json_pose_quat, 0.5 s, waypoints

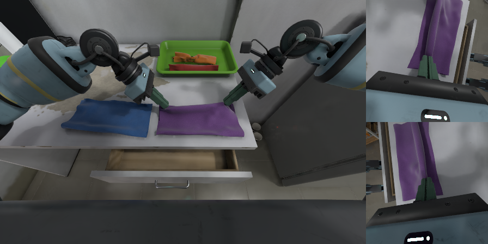R 524 -150 174, -14 56 -82, 99 5 -13, 2. L 512 60 174, -8 -57 -82, -99 -5 14, 2. Base. Head 0 57. Camera 233 0 498, 54 0 -84, 0 -100 0
{"right": {"position": [0.524, -0.150, 0.174], "rotation": [0.259, -0.672, -0.675, -0.159], "gripper": 0.002}, "left": {"position": [0.512, 0.060, 0.174], "rotation": [0.251, 0.705, -0.641, 0.171], "gripper": 0.002}, "base": [0.000, 0.000, 0.000], "head": [-0.002, 1.001]}

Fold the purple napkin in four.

{"right": {"position": [0.531, -0.150, 0.170], "rotation": [0.250, -0.670, -0.678, -0.168], "gripper": 0.004}, "left": {"position": [0.519, 0.061, 0.169], "rotation": [0.245, 0.703, -0.644, 0.178], "gripper": 0.004}, "head": [-0.004, 0.999]}
